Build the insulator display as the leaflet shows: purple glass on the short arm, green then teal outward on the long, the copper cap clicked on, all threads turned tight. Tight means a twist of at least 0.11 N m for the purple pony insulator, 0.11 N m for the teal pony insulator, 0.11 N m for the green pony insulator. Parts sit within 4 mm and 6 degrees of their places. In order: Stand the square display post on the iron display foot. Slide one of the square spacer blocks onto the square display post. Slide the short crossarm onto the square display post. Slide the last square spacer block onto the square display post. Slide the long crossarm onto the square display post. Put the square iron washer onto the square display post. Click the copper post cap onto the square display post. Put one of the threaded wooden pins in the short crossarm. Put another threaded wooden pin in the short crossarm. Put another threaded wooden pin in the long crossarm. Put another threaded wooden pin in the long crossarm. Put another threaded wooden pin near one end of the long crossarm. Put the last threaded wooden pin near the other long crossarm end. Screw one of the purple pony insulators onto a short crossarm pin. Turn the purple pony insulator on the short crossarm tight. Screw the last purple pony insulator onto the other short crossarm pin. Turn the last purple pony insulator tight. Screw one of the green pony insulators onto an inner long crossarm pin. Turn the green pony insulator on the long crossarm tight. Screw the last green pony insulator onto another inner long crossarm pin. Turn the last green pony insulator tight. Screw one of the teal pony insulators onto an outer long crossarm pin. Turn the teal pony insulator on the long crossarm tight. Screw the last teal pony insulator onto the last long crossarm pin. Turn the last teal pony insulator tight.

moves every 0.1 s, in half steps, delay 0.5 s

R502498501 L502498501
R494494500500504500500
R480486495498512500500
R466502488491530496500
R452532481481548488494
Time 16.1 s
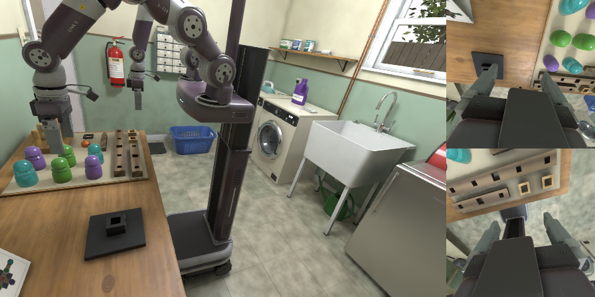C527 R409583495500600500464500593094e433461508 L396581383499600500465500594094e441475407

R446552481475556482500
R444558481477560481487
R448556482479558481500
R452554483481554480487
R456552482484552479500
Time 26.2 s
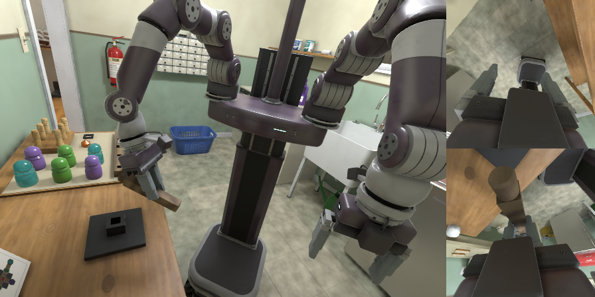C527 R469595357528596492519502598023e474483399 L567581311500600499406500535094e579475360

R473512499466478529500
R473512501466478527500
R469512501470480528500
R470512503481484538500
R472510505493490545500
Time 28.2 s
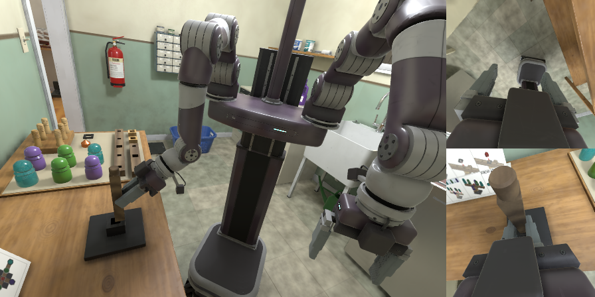C527 R444606360428561466457500590023e488502389 L567581310499600499406500535094e579475360

R486510503
R493516504
R499518504
R500510502500500500500
R503506503502500500500
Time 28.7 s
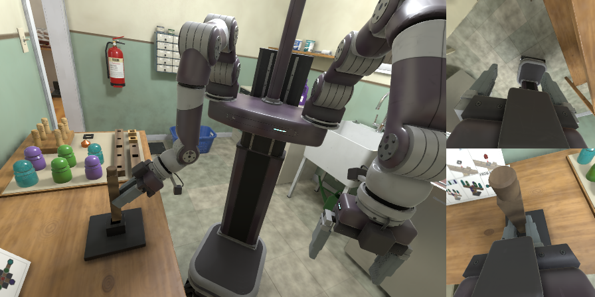C527 R441607360428560466457500590023e486503389 L567581310499600499406500535094e579475360

hold
hold
R501500504
R501496504
hold
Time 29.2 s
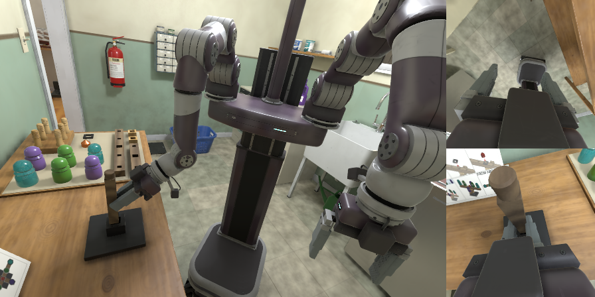C527 R440609360426559466458499591023e486507389 L567581311499600499406500535094e579475360

R501498504
R501504504
R500506502
R500504502
hold
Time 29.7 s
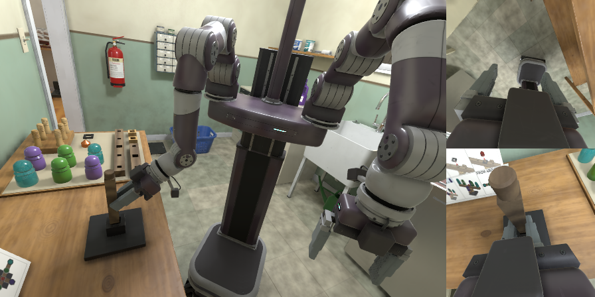C527 R440609360428560467457499590023e486506389 L567581310500600500406500535094e579475360

hold
hold
R499518502
R499536502
R499536502
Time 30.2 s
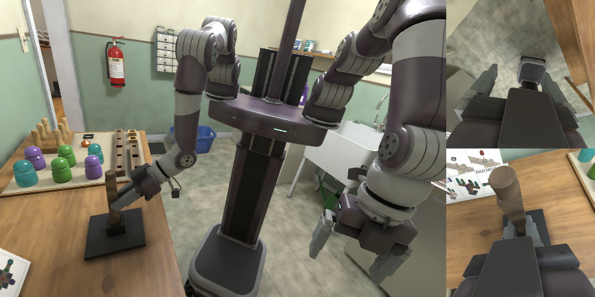C527 R441610360428560467457499591023e486507389 L567581310499600499406500535094e579475360

R499524502
R499512502
hold
hold
hold
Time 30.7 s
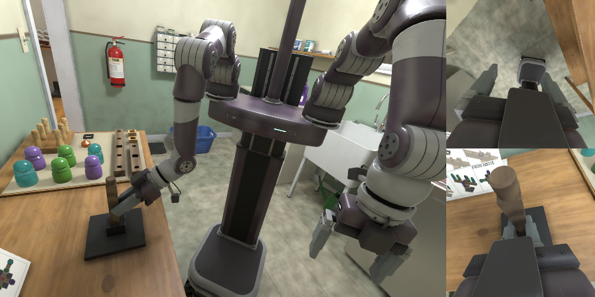C527 R441617360428560467458499591023e485513388 L567581310499600499406500535094e579475360

R499498502
hold
hold
hold
R500498502
hold
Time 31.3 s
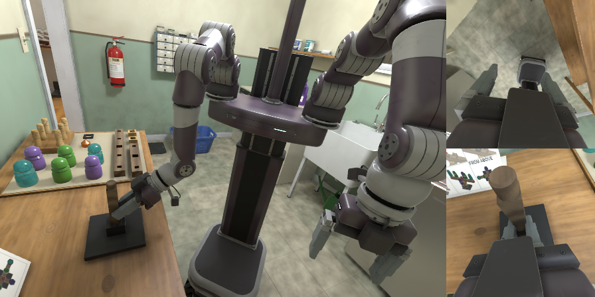C527 R441618360428560467458499591023e485514388 L567581310499600499406500535094e579475360

hold
hold
R500498502500500500516
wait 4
R513488509
R533470518
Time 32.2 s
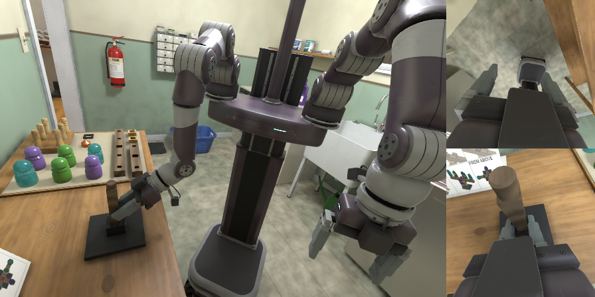C527 R441618360428560467458499591039e485514388 L567581311499600499406500535094e579475360

R550458525
R554456528
R523456535
R477456547
R434466556
R404476559501502498500
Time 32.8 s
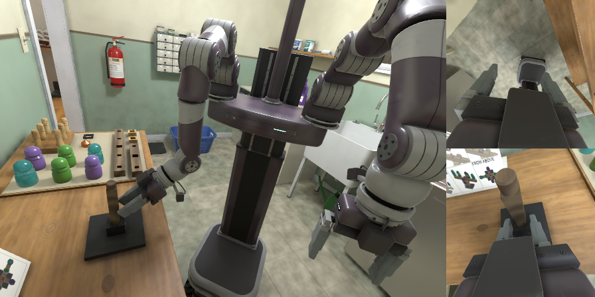C527 R447612364428560466457499590039e491508388 L567581310500600500406500535094e579475360

R392484564
R391486567501500498500
R395488568
R398490571502502500500
R401490574501502498500
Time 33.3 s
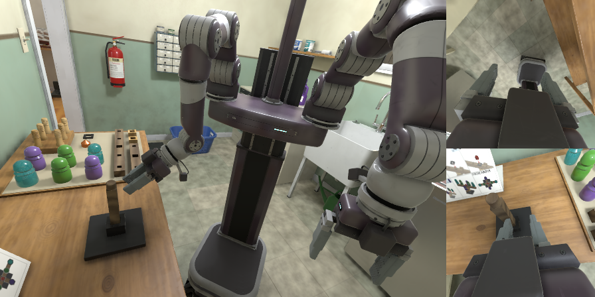C527 R438602376428561467457499590039e480498396 L567581310499600500406500535094e579475360

R405492580501500498503
R410494584
R413494590502502500500
R423498596501504498500
R428498600501502498505
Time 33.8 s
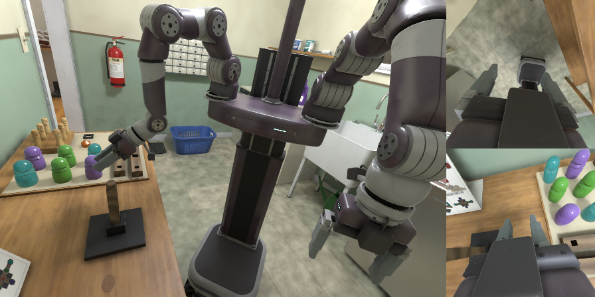C527 R408600394430564468458499591039e454494417 L567581311499600500406500535094e579475360

R436498607501500498500
R446498613501500498500
R457500616501502498500
R466502618501502498505
R479504621501502498500
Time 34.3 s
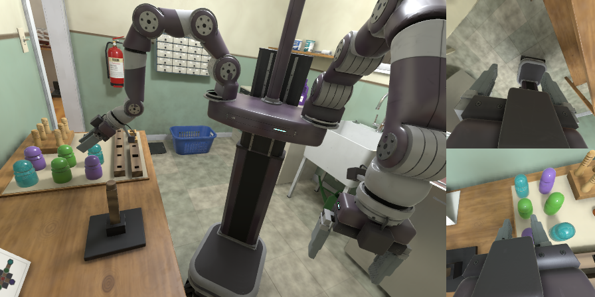C527 R383600422432566469458499591047e440494441 L566581311500600499406500535094e579475360

R489506622501502498500
R498508622503502497500
R508510624503500497503
R519512623
R526514619501502498500
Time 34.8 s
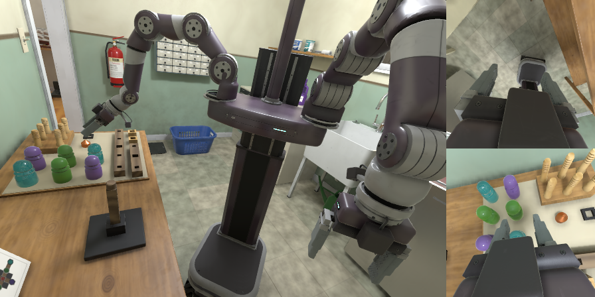C527 R372601454433568469458500591052e436497466 L566581311500600499406500535094e579475360

R532518618
R537522616503502497500
R540526612
R545532604
R540538585501500498500
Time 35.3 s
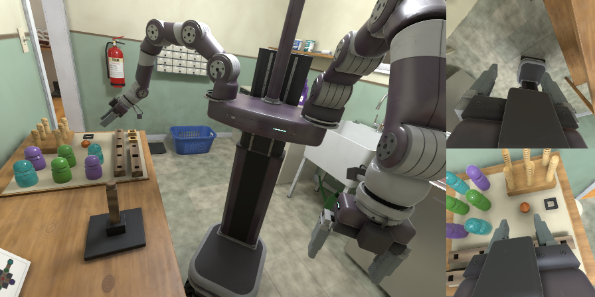C527 R374605485435570470458500591055e439502489 L566581311500600499406500535094e579475359

R529540557
R516530529502502500500
hold
R500500500
hold
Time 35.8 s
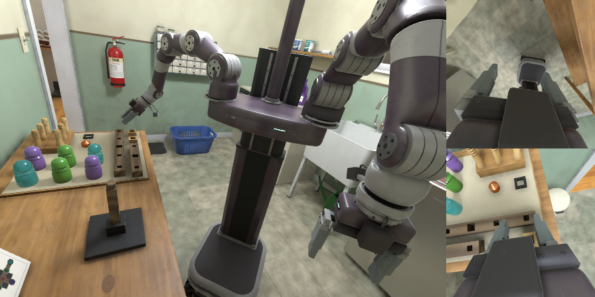C527 R385615515437572471458500591055e447512508 L567580311499600499406500535094e579475359

R502498500
hold
hold
hold
hold
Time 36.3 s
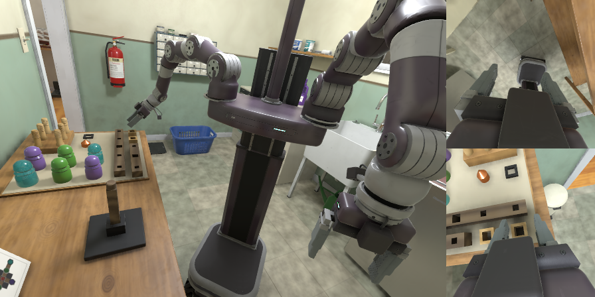C527 R387618518437572472459499591055e449517510 L566581311500600499406500535094e579475359

R507512494
R512528491498500499500
R512536491498498499500
R510538491
R507536494
R505530497
R504514499
R502502501
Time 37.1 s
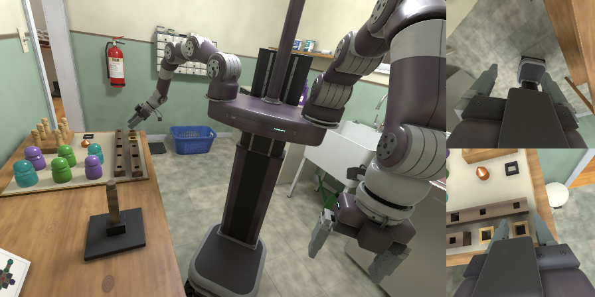C527 R388623516437572470458501591055e449521510 L566581311500600499406500535094e579475359

hold
R502498500
R502498500500500500460
R502498500500500500460
R502498500500500500460
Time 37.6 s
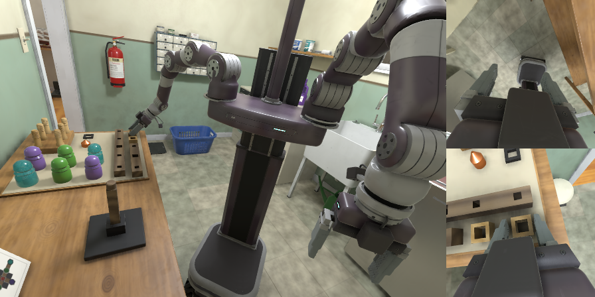C527 R389630516437572470458501591055e449527510 L566581311500600499406500535094e579475359

R502498500500500500490
R501492498500500500490
R497470488500500500490
R491448473
R481440441
R471442410498498499500
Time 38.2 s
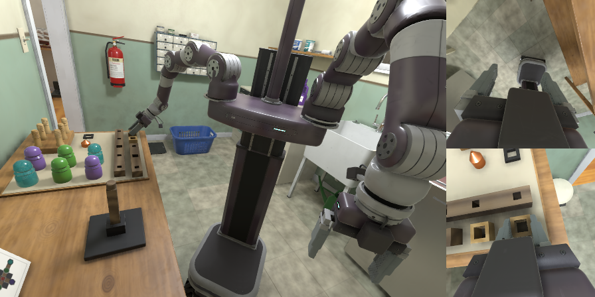C527 R389630516437572470458501591041e449527510 L566581311500600499406500535094e579475359

R467448393
R467454387498500499500
R474458387
R480458386498498499500
R485460384
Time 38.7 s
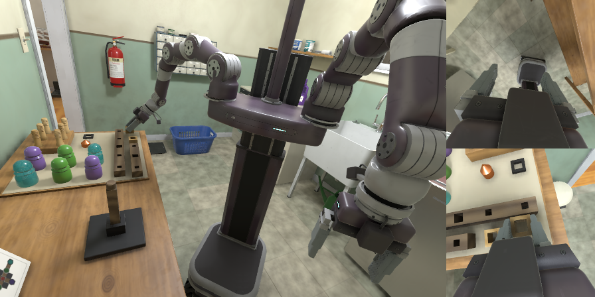C527 R386619506437572471458500591041e444513503 L567580311500600499406500535094e579475359

R491462381
R497464383498498499500
R503464382
R510464382498500499500
R516466383
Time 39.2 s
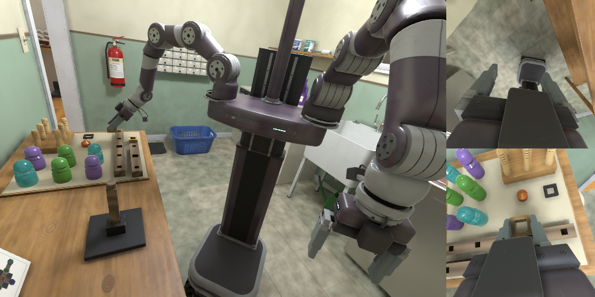C527 R378608475439573470458502591041e437500480 L566581311500600499406500535094e579475359

R525466385500498498500
R531466385
R538470387498498499500
R545470390
R554472394498500499500
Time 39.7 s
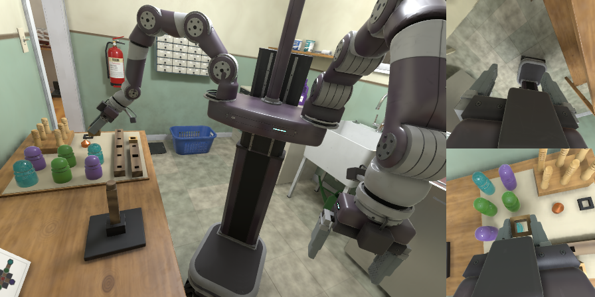C527 R379598439440574470459503591041e439490456 L566581311500600499406500535094e579475360

R561472396
R565474397500498498500
R572476400497498497500
R577478404497498497500
R580480410
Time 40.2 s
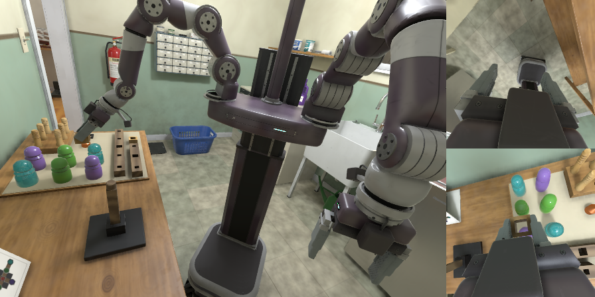C527 R391590408441575470459504591041e449481434 L566581311500600499406500535094e579475360

R583482413497498497500
R586484416
R590488422
R589492428500500498500
R573502445
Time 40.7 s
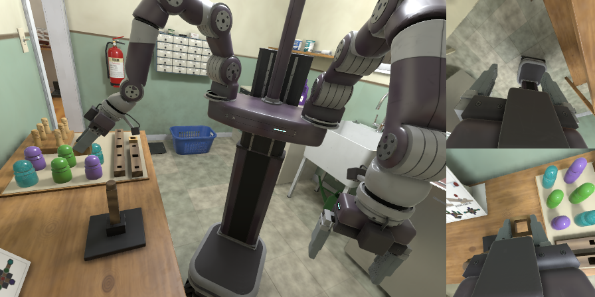C527 R411583381442576470459504591041e464475417 L567581311500600499406500535094e579475360

R550510463
R526506481498498499500
hold
R499498502
hold
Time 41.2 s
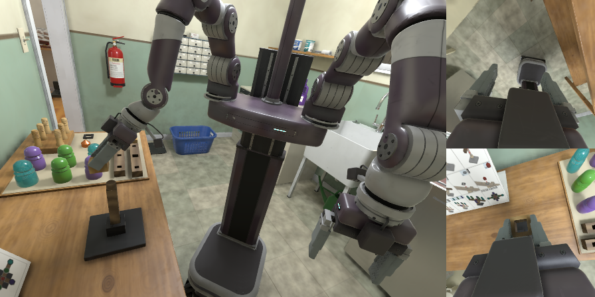C527 R434581361443576470459505591041e480474404 L567581310500600499406500535094e579475360

hold
hold
R499498502
hold
hold
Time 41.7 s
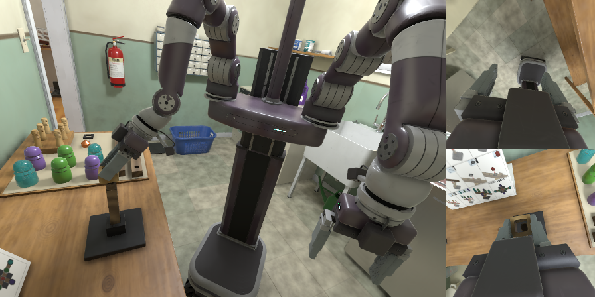C527 R438582359444576469458507591041e482474402 L567581311500600499406500535094e579475360

hold
R501504506
R502512510
R500516508
R499518504
R497520503
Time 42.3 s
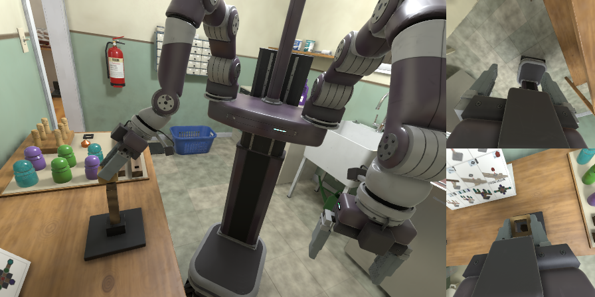C527 R437583359444576468458507591041e481474403 L567581311499600499406500535094e579475360

R497524505
R499522504
R500516502
R501510504
hold
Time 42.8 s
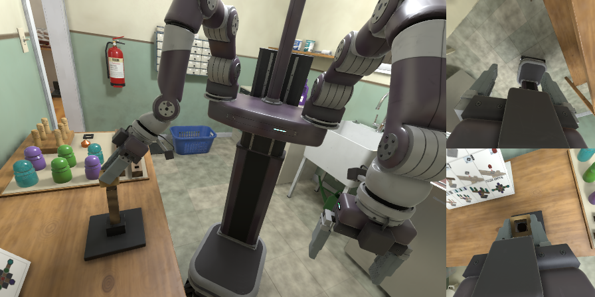C527 R437588360444576469458506591041e480478401 L567581311499600499406500535094e579475360

hold
hold
R500514502504500509500
R502536501506500517500
R502550501503500514500
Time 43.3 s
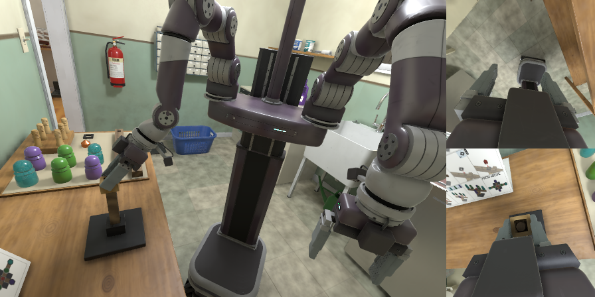C527 R437592360444576468458507591041e479482399 L567581311499600499406500535094e579475360

R502558501502500508500
R503562503
R503562503
R503564503
R503562503
R501550504
